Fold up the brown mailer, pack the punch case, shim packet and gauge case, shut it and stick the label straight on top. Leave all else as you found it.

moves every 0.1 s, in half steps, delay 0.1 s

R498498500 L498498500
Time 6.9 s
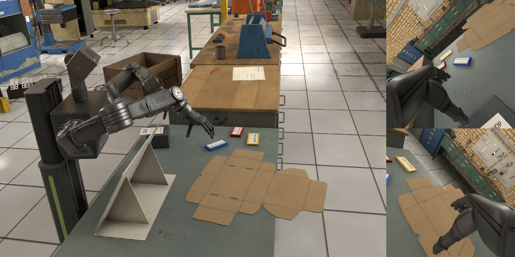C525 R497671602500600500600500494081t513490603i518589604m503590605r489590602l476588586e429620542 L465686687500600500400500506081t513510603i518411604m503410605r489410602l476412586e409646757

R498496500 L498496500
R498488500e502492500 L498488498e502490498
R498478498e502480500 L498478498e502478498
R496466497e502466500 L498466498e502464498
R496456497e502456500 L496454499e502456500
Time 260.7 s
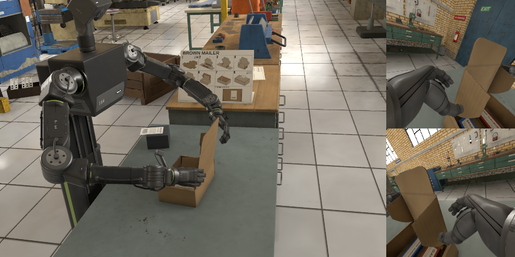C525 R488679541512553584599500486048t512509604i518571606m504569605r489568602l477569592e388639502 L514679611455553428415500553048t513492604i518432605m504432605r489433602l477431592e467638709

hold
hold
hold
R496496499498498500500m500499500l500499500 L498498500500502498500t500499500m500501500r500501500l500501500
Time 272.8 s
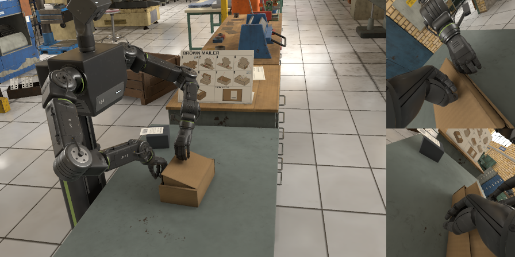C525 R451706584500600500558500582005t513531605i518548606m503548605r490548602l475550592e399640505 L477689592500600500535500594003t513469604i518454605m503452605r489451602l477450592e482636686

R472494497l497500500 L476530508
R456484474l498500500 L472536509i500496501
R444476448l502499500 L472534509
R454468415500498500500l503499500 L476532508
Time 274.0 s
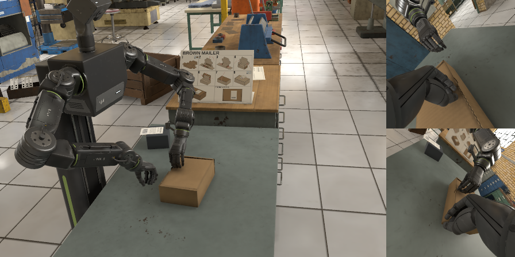C525 R443694555500600500557500582005t513531605i518548606m503548605r490548602l477550592e380619493 L470699595500600500534500594005t512469604i518451606m503452605r489451602l477450592e479640688

L516412545
L511432541i500501500
L506462523
hold
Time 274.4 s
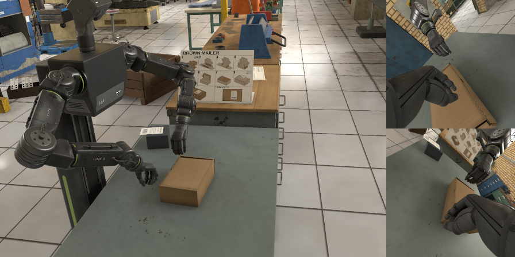C525 R443694555500600500557500582005t513531605i518548606m503548605r490548602l477550592e380619493 L473687601500600500534500594005t512469604i518452606m503452605r489451602l477450592e480634695

hold
hold
hold
hold
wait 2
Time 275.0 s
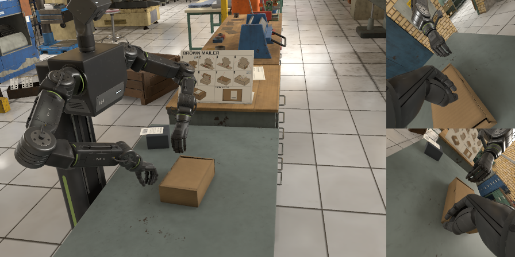C525 R443694555500600500557500582005t513531605i518548606m503548605r490548602l477550592e380619493 L473686601500600500534500594004t512469604i518453606m503452605r489451602l477450592e480633696

hold
B498498503
B493491511
B486481522
B479470533
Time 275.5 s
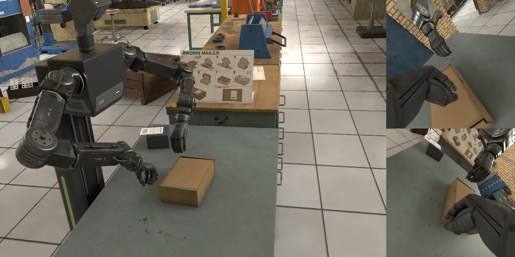C525 R443694555500600500555500583005t513531605i518548606m503548605r490548602l477550592e380619492 L472686602499600500532500595004t512469604i518453606m503452605r489451602l477450592e477633696

B473462542
B468456549
B465451555
B464449558
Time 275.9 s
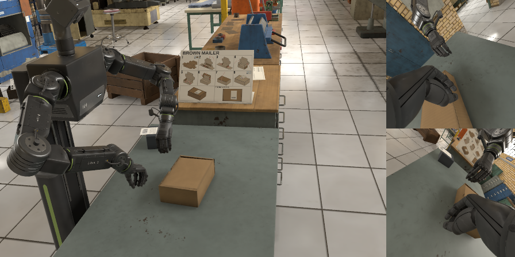C525 R432694552500600500544500590005t513531605i518548606m503548605r490548602l477550592e379619482 L454686602500600500519500598004t512469604i518453606m503452605r489451602l477450592e451633697

B465449557
B467451554
B469456550
B473463543
